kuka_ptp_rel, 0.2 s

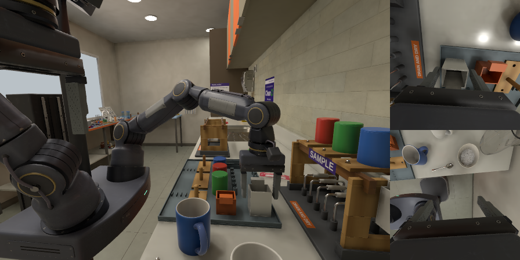R joints -18 -19 -21 96 -27 100 -8, 260 -385 304, 0 0 -100, 0 -100 0, 110. L joints -24 68 14 47 -31 80 -49, 579 -74 67, -1 0 -100, -100 -1 1, 74. Torso joints 533. Base. Camera 470 -573 341, -14 97 -18, 99 13 -3

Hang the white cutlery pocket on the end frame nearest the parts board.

L: PTP_REL {A1 0.03, A2 0.02, A3 0.00, A4 -0.07, A5 0.00, A6 0.03, A7 -0.06}
L: GRIP(52.4)
